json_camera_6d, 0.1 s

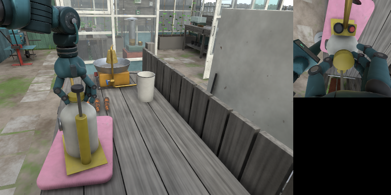R -247 0 630, -3 89 45, 86 -21 46, 41, tips 0 -28 146, 35 45 146, 12 31 147, -12 30 147, -35 45 146. Camera 556, 3 -89 -46
{"arm": {"position": [-0.247, 0.000, 0.630], "rotation": [-0.506, -0.404, 0.762, 0.862, -0.209, 0.461], "gripper": 0.041, "thumb": [0.000, -0.028, 0.146], "index": [0.035, 0.045, 0.146], "middle": [0.012, 0.031, 0.147], "ring": [-0.012, 0.030, 0.147], "little": [-0.035, 0.045, 0.146]}}

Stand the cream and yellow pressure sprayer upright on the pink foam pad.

{"arm": {"position": [-0.249, 0.000, 0.631], "rotation": [-0.506, -0.403, 0.763, 0.862, -0.209, 0.461], "gripper": 0.026, "thumb": [0.000, -0.010, 0.141], "index": [0.035, 0.045, 0.147], "middle": [0.012, 0.018, 0.144], "ring": [-0.012, 0.017, 0.144], "little": [-0.035, 0.045, 0.147]}}
